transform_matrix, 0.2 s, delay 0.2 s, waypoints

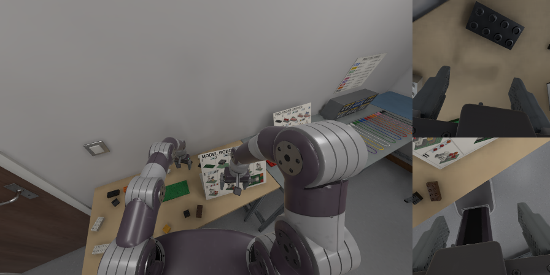R 325 -129 268, 0 0 -100, 0 -100 0, 94. L 586 150 46, 0 0 -100, -25 -97 0, 81. Base. Camera 25 -1 867, 72 -1 -69, -1 -100 0
right matrix: 1.000 0.000 -0.002 0.325 0.000 -1.000 0.000 -0.129 -0.002 0.000 -1.000 0.268; gripper: 0.094
left matrix: 0.968 -0.251 0.004 0.586 -0.251 -0.968 0.000 0.150 0.004 -0.001 -1.000 0.046; gripper: 0.081
base: 0.000 0.000 0.000

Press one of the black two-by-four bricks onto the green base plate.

right matrix: 1.000 0.000 -0.001 0.325 0.000 -1.000 0.000 -0.128 -0.001 0.000 -1.000 0.268
left matrix: 0.923 -0.366 0.115 0.614 -0.363 -0.930 -0.054 0.141 0.127 0.008 -0.992 0.050
